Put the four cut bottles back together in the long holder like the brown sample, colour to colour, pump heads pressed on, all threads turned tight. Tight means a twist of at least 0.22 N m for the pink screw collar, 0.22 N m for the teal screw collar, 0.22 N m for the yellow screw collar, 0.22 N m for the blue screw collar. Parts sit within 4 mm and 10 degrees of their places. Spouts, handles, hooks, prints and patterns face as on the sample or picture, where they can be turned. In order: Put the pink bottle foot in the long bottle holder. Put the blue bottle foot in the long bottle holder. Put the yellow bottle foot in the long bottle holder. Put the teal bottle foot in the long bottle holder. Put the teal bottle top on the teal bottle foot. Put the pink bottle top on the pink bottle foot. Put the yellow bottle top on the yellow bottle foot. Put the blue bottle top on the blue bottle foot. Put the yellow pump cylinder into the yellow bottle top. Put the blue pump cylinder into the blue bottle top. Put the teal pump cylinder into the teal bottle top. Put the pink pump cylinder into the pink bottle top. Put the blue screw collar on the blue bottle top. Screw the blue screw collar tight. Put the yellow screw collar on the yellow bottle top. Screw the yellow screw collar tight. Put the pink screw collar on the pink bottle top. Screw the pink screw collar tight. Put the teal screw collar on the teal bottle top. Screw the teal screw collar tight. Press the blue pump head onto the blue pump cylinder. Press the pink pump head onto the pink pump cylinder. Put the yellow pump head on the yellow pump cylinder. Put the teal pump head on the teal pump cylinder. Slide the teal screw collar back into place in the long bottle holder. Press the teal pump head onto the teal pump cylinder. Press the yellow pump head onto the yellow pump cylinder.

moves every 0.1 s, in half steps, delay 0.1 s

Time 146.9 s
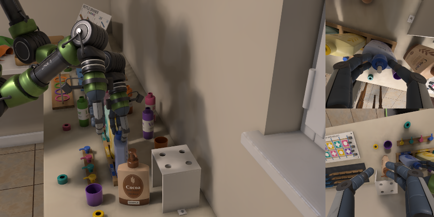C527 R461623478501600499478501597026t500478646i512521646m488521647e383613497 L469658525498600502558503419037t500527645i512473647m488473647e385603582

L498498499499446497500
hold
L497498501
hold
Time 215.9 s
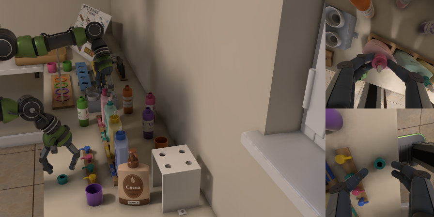C527 R420683513498600499402498480052t500465645i512534646m488534647e329610469 L445658610499600502541503409025t500522645i512479647m488480647e357603599

L499498497498602499500
L499498497498582499500
L498498499498550499500
L498498499500524500500
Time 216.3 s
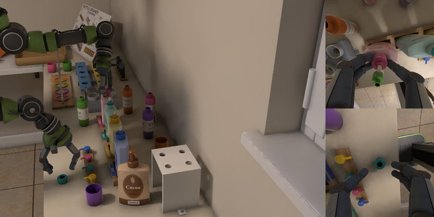C527 R420683513498600499402498480052t500465645i512534646m488534647e329610469 L445658610500600502488502401025t500522645i512479647m488480647e364599600

hold
hold
hold
Lt500495499i500505499m500504499
Lt500499500i500501500m500501500
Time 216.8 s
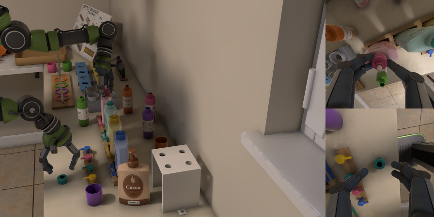C527 R420683513498600499402498480052t500465645i512534646m488534647e329610469 L445658610500600502478502402026t500523645i512479647m488480647e366598601

Lt500501500i500498500m500498500
Lt500503500i500497500m500497500
Lt500504500i500496500m500496500
Lt500503500
Lt500501500m500497500
hold
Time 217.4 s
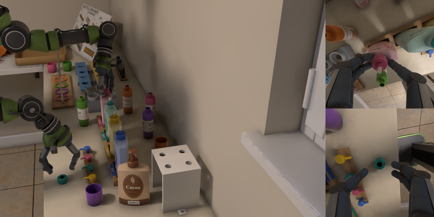C527 R420683513498600499402498480052t500465645i512534646m488534647e329610469 L445658610501600502478502402035t500527645i512475647m488475647e366598601

L498498499500490500500
L498498499500468500500
L498498499500440500500t500501501
L497498501500412500500
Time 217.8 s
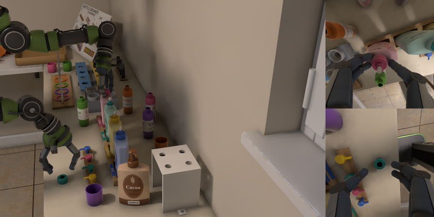C527 R420683513498600499402498480052t500465645i512534646m488534647e329610469 L445658610500600502493502400036t500527645i512474647m488474647e363600600

L497498501500392500500
L498498499500382500500
L498498499501380498500
L499498497501380498500
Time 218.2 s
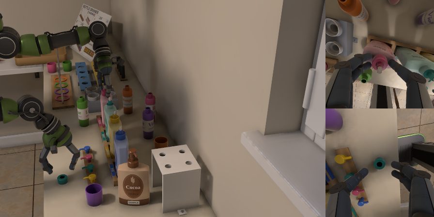C527 R420683513498600499402498480052t500465645i512534646m488534647e329610469 L445658610498600502548503412037t500528646i512474647m488474647e356604599

L498500499501380498500
L498500499501380498500
L499498497501390498500
L499496497501408498500
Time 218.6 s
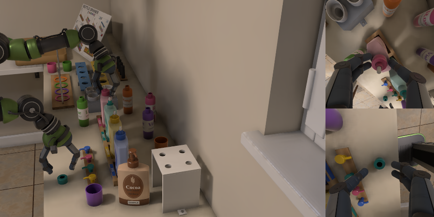C527 R420683513498600499402498480052t500465645i512534646m488534647e329610469 L445658610497600501594503465037t500528646i512474647m488474647e347608594

L499498497499436497500
L498498499501464498500
L498500499
L498498499500496500500
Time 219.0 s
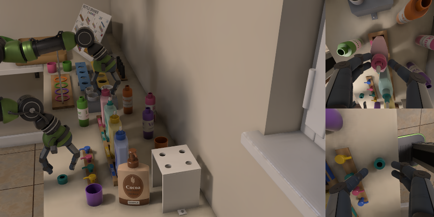C527 R420683513498600499402498480052t500465645i512534646m488534647e329610469 L445658610498600500600502501037t500528646i512474647m488474647e344609592

hold
hold
Lt500493500i500506500m500506500
hold
Lt500493500i500506500m500506500
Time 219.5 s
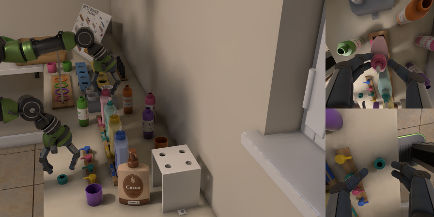C527 R420683513498600499402498480052t500465645i512534646m488534647e329610469 L445658610498600500600502502029t500523646i512478647m488478647e344609592

Lt500498499m500501499
Lt500494498i500504499m500504499
Lt500490496i500507497m500507497
Lt500487495i500509496m500510497
Lt500488496i500509497
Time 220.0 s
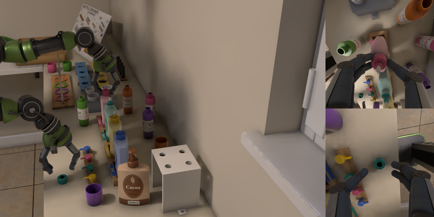C527 R420683513498600499402498480052t500465645i512534646m488534647e329610469 L445658610498600500600502502026t500522646i512479647m488478647e344609592

hold
hold
L498500499500512500500
L498500499500532500500
L498500499500560500500
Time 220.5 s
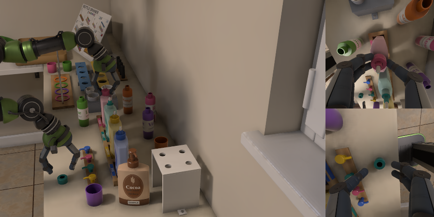C527 R420683513498600499402498480052t500465645i512534646m488534647e329610469 L445658610498600500600502500025t500521645i512479647m488479647e344609592

L496498499500588500500
L498498499500608500500
L498498499500618500500
L498500499498620499500
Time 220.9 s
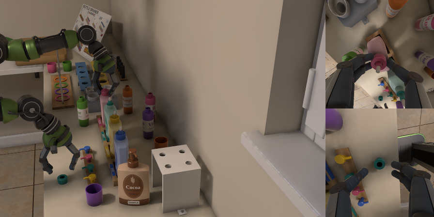C527 R420683513498600499402498480052t500465645i512534646m488534647e329610469 L445658610497600501586503450025t500521645i512479647m488479647e349607595

L498498499498620499500
L498498499498620499500
L498498499498620499500
L498498499498612499500
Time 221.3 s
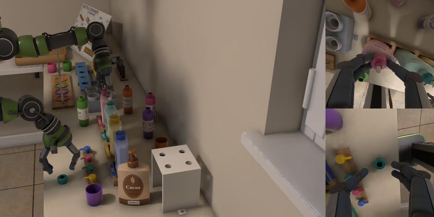C527 R420683513498600499402498480052t500465645i512534646m488534647e329610469 L445658610499600502533503405025t500521645i512479647m488479646e358603599

L498498499500594500500
L498498499500566500500
L499498497500536500500
hold
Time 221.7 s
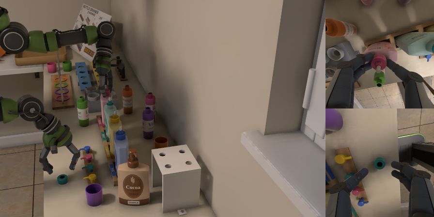C527 R420683513498600499402498480052t500465645i512534646m488534647e329610469 L445658610501600502484502401025t500521645i512479647m488479646e364599600

hold
L498498499
L498498499500500500500
Lt500495499i500505499m500505499
Lt500499500i500501500m500501500
Lt500501500i500499500m500498500
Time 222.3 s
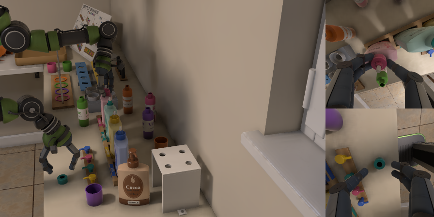C527 R420683513498600499402498480052t500465645i512534646m488534647e329610469 L445658609500600502478502403029t500523646i512477647m488477647e366598601

Lt500502500i500497500m500497500
Lt500503500i500496500m500496500
Lt500503500
hold
Lt500502500
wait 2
L498498499500488500500
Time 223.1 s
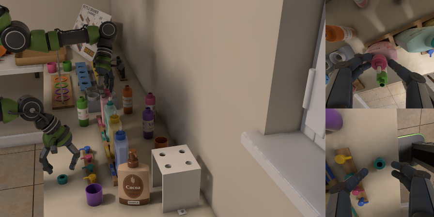C527 R420683513498600499402498480052t500465645i512534646m488534647e329610469 L445658610500600502478502403036t500527646i512474647m488474647e366598601

L498498499500468500500
L498500499500440500500
L498500499500412500500
L498500499500392500500
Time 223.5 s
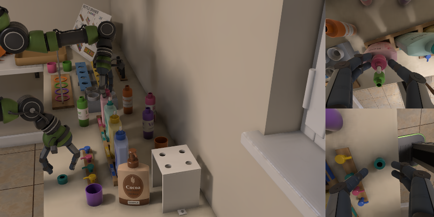C527 R420683513498600499402498480052t500465645i512534646m488534647e329610469 L445658610500600502499502400036t500527646i512474647m488474647e361601600

L498498499500382500500
L498498499501380498500
L498498499501380498500
L498498499501380498500
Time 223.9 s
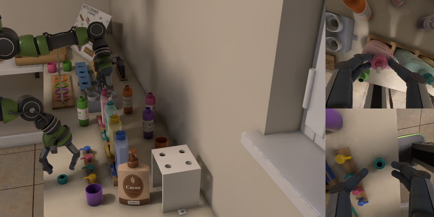C527 R420683513498600499402498480052t500465645i512534646m488534647e329610469 L445658610498600502563503422036t500527646i512474647m488474647e351606596

L500498500501380498500
L501498498501390498500
L501498498501408498500
L499498497499436497500
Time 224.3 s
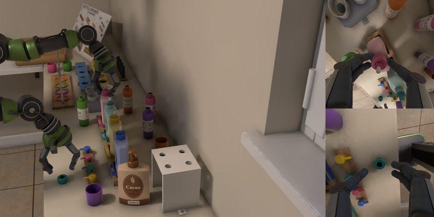C527 R420683513498600499402498480052t500465645i512534646m488534647e329610469 L445658610497600501598503480036t500527646i512474647m488474647e345608593

L498498499501464498500
hold
hold
hold
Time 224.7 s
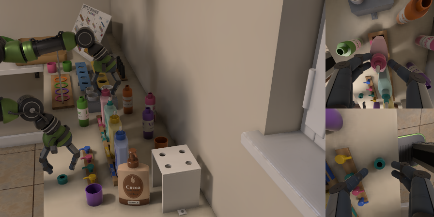C527 R420683513498600499402498480052t500465645i512534646m488534647e329610469 L445658610498600500600502501036t500527646i512474647m488474647e344609592

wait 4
L496498499
hold
hold
hold
Lt500495500i500505500m500505500
Lt500494500i500506500m500506500
Lt500494500i500506500m500506500
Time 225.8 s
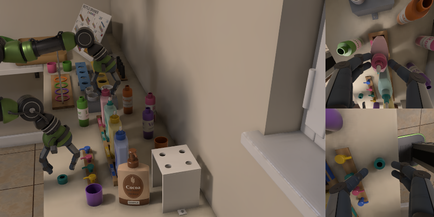C527 R420683513498600499402498480052t500465645i512534646m488534647e329610469 L445658610498600500600502501032t500525646i512476647m488476647e344609592

Lt500497500i500502500m500506500
Lt500493498i500506498m500505499
Lt500480492i500516494m500514495
Lt500469484i500525490m500523490
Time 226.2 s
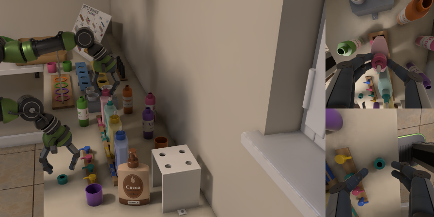C527 R420683513498600499402498480052t500465645i512534646m488534647e329610469 L445658610498600500600502501026t500522646i512478647m488479647e344609592

Lt500468482i500527488m500526488
Lt500469483
Lt500470484
Li500528488
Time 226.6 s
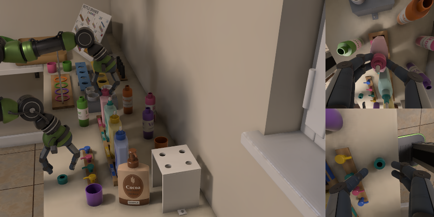C527 R420683513498600499402498480052t500465645i512534646m488534647e329610469 L445658610498600500600502502023t500519644i512478647m488480647e344609592

hold
L500500500498504499500
L500500500498520499500
L500500500500540500500
L500502500500568500500
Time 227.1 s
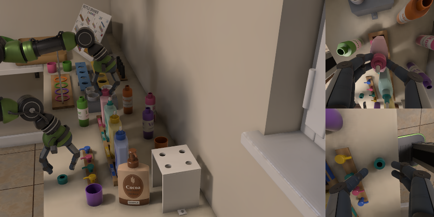C527 R420683513498600499402498480052t500465645i512534646m488534647e329610469 L445658610497600500600503496023t500519644i512479647m488480646e345608592

L499502497500588500500
L499502497499602497500
L498502499499606497500
L498502499498608499500
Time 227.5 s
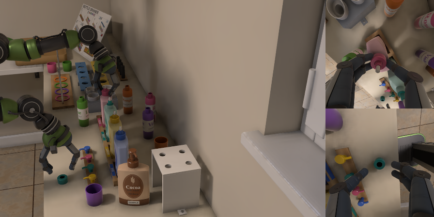C527 R420683513498600500402498480052t500465645i512534646m488534647e329610469 L445658609498600502585503448023t500519644i512479647m488480646e349607595

L498502499498608499500
L498502499498608499500
L496502499498606499500
L496502499497592501500
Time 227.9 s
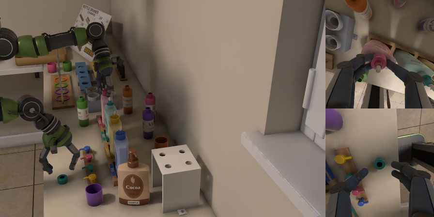C527 R420683513498600499402498480052t500465645i512534646m488534647e329610469 L445658609499600503537503407023t500520644i512479647m488480646e358603599

L496502499499574502500
L496502499499546502500
hold
hold
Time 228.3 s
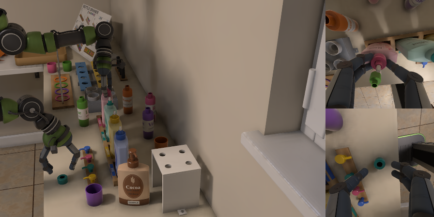C527 R420683513498600499402498480052t500465645i512534646m488534647e329610469 L445658609500600502499502400023t500520644i512479647m488480646e363600600

hold
Lt500471485
hold
L498500499500504500500
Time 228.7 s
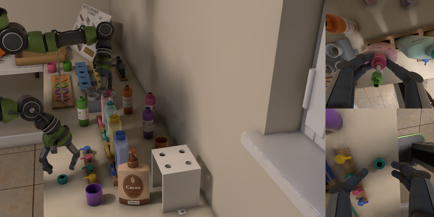C527 R420683513498600499402498480052t500465645i512534646m488534647e329610469 L445658609500600502496502400023t500520644i512479647m488480646e363600600

L497498501500514500500
L497496501500524500500
L497496501500530500500
L496498499500526500500
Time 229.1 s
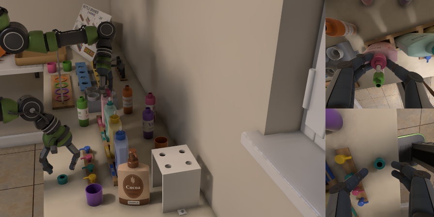C527 R420683513498600499402498480052t500465645i512534646m488534647e329610469 L445658610500600502485502401023t500520644i512479647m488480646e365599600

L496498499500518500500
hold
hold
hold
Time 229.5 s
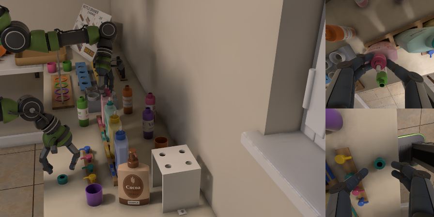C527 R420683513498600499402498480052t500465645i512534646m488534647e329610469 L445658609501600502478502402023t500520644i512479647m488480646e365599600

R497514501t500503500i500497500m500496500 L498498499500494500500
R499528502t500502500i500499500m500498500 L499498497500484500500t500476489i500523491m500521491
R499544502t500506499i500496500m500495499 L499498497500472500500t500480492i500519493m500517493
R499550502t500501500i500499500m500499500 L498498499498466499500t500484494i500517494m500515494
R498546499t500505499i500496499m500496499 L498498499498466499500t500486495i500515495m500513495
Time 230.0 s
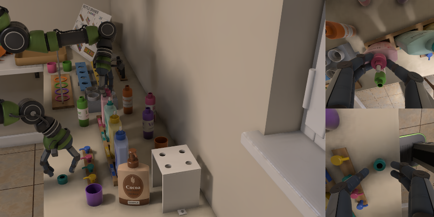C527 R420688513498600499402498480045t500469645i512531646m488531646e330610470 L445658609500600502489502401024t500520644i512479647m488480646e364600600

R498536499t500499500i500500501m500500501 L497498501500472500500t500487496i500513495m500511496
R496522499t500504500i500497500m500497500 L498498499500482500500t500488497i500512496m500510497
Rt500499500i500500501m500500501 Lt500488497
R498502499t500499501m500500499 Lt500489497i500511497m500509497
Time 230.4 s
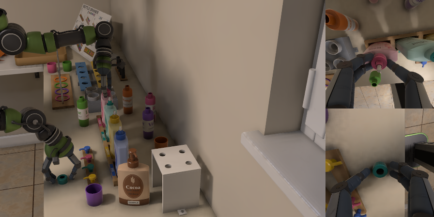C527 R420694513498600499402498480041t500471645i512529647m488529647e331611471 L445658609500600502505502400025t500522645i512479646m488480646e362601600

Rm500501500 Li500510497
Lm500508498
Lt500489497
Rt500505500i500494500m500495500 Lt500494499i500506499m500504499
Lt500499500i500501500m500501500
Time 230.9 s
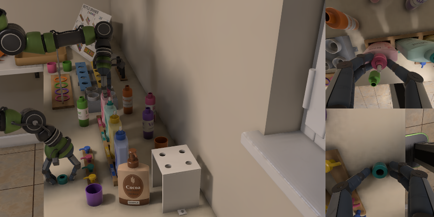C527 R420694513498600499402498480043t500470646i512530647m488529647e331611471 L445658609500600502505502400025t500522645i512479647m488480646e362601600

Rt500505500i500494500m500495500 Lt500501500i500499500m500499500
Rt500505500i500494500m500495500 Lt500503500i500498500m500498500
Rt500505500i500494500m500495500 Lt500504500i500496500m500497500
Rt500505500i500494500m500495500 Lt500506500i500493500m500493500
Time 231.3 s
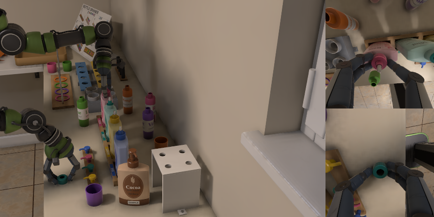C527 R420694513498600500402498480029t500476646i512522647m488522647e331611471 L445658609500600502505502400031t500525646i512476647m488477647e362601600

Rt500501500i500499499m500495500 Li500495500
Rt500504498i500496498m500498499
Rt500508497i500493497m500496498
Rt500512496i500491497m500493497
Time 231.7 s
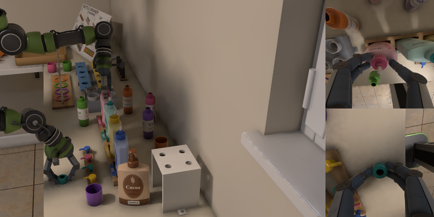C527 R420694513498600499402498480027t500477646i512520647m488521647e331611471 L445658609500600502505502400041t500530646i512471647m488472647e362601600

Rt500511497
Rt500510497
L498494499
L498484499
R498490499 L498470499
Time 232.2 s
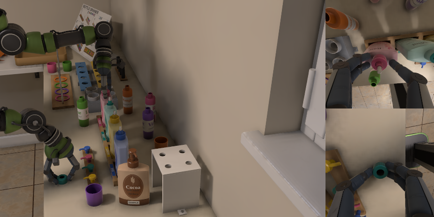C527 R420694513498600499402498480026t500478645i512520647m488521646e331611471 L445658609500600502505502400041t500530646i512471647m488471647e362601600

R499474502 L498452499
R504448508500496500500 L497436507501498498500
R509422521500492500500 L495420524500494496500
R518404539500490500500 L494418551500488494500
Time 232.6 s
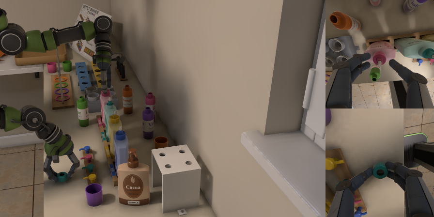C527 R420689514498600500402498479026t500478645i512520647m488521646e331610470 L445650610500600502506502400041t500530646i512471647m488471647e361601600

R529398560500488500500 L493428581500484489500
R541402579500486500500 L492448602500482489500
R549410593500486500500 L491468610500482489500
R554420601499486502500 L491484597501484492500
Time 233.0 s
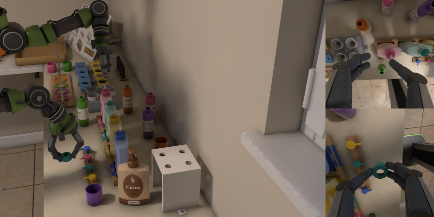C527 R424674522499600499404498473026t500478645i512520647m488521646e335611472 L444639621505600502514501401041t500530646i512471647m488471647e361600604

R554426606499486502500 L493498576503488493500
R556430606502484501500 L494504549
R554432606502486501500 L495504526
R554432606502486501500
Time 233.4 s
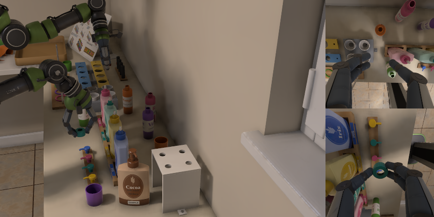C527 R434661540498600499406498465026t500478645i512520647m488521646e350613482 L444638636509600503521501402041t500530646i512471647m488471647e360599610

R556432606500486500500 L498500499
R556432606500486500500
R556432608500486500500
R554438608503486499500
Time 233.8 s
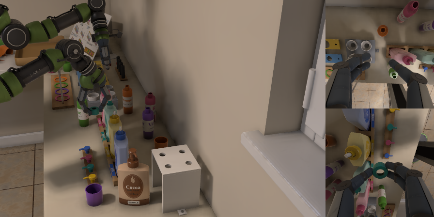C527 R444650559498600499410497457026t500478645i512520647m488521646e366610495 L443638637510599504521501402041t500530646i512471647m488471647e360599610

R549450604503486499500
R535474588503488499500
R517508562
R500528534
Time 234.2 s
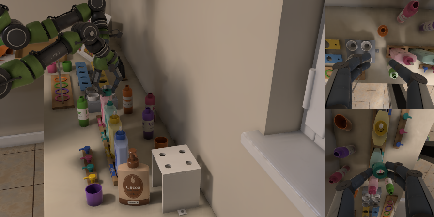C527 R453641578498600499414498449026t500478645i512520647m488521646e379602511 L444638637510599504521501402041t500530646i512471647m488471647e360599610

R495524513
hold
R496502499500500500500
R499500497
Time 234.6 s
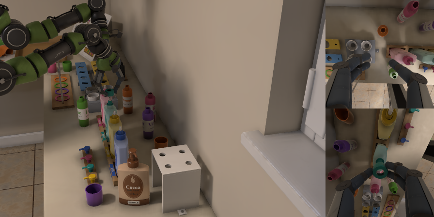C527 R453645582498600499414498449026t500478645i512520647m488521646e379602512 L443638637510599504521501402041t500530646i512471647m488471647e360599610

hold
R499498497
hold
hold
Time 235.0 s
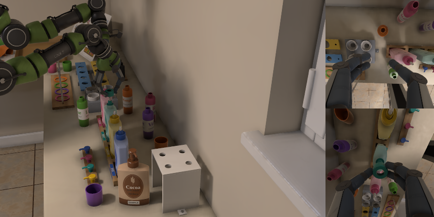C527 R453645582498600499414498449026t500478645i512520647m488521646e379601512 L443638637510599504521501402041t500530646i512471647m488471647e360599610

R498496495 L498496495
hold
hold
hold
R499508497498500499500
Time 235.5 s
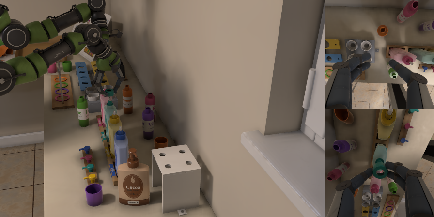C527 R453645582498600499414498449026t500478645i512520647m488521646e379602512 L443638637510599504521501402041t500530646i512471647m488471647e360599610

R499520497
R499532497496500499500
R499536497
R499534497
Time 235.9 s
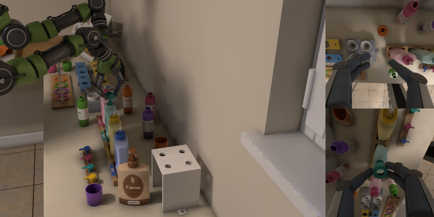C527 R453649581498600497414497449026t500478645i512520647m488521646e379602512 L443638637510599504521501402041t500530646i512471647m488471647e360599610

R499528497 L499498497
R499522497
R497518497
R497516497
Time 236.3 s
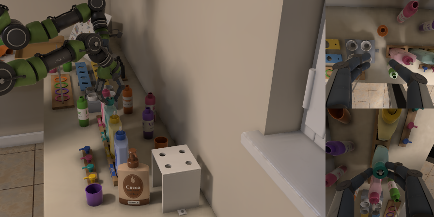C527 R453654581498600497414497449026t500478645i512520647m488521646e379602512 L444638637510599504521501402041t500530646i512471647m488471647e360599610

R497516497
R499516497
R499516497
hold
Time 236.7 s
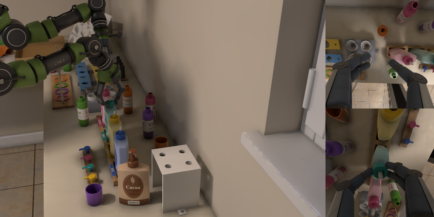C527 R453657581498600497414497449026t500478645i512520647m488521646e379602512 L444638637510599504521501402041t500530646i512471647m488471647e360599610

hold
hold
R499502497500522500500t500510497i500491498m500492498
R499500497500546500500
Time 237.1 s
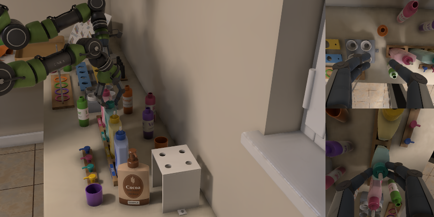C527 R453657581499600497413497451025t500478645i512520647m488521646e379602512 L443638637510599504521501402041t500530646i512471647m488471647e360599610

R497502497500578500500
R497502497500600500500
R499502497500616500500
R499502497500620500500
